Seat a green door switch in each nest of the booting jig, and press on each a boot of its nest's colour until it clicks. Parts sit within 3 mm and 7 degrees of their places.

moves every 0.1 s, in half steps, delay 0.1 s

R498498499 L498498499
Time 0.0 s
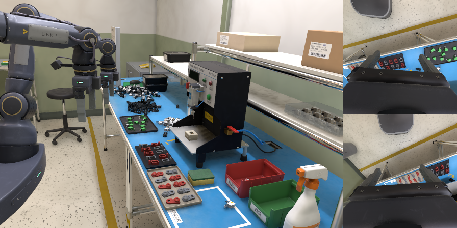C519 R437576458500600500498500600110e385506400 L434591548500600500498500600110e362508530

B502503503
B508510509
B517520518
B524529527
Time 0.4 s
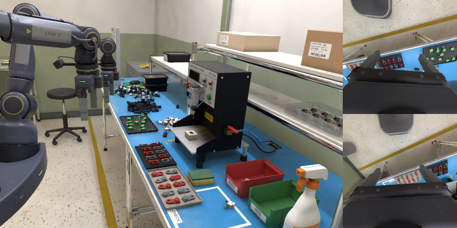C519 R439576462500600500496500600110e387506403 L434591552500600500496500600110e362508532

R502502504 B530537534
B535544540
B538547544
B539549545
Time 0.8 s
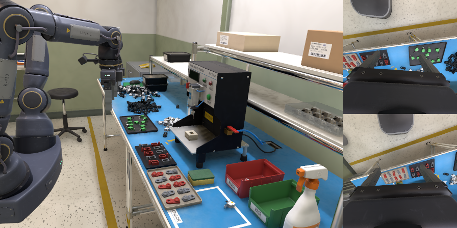C519 R450576490500600500485500599110e403506423 L436591580500600500485500599110e366508550

B538548544
B536546542
B531540537
B527533531
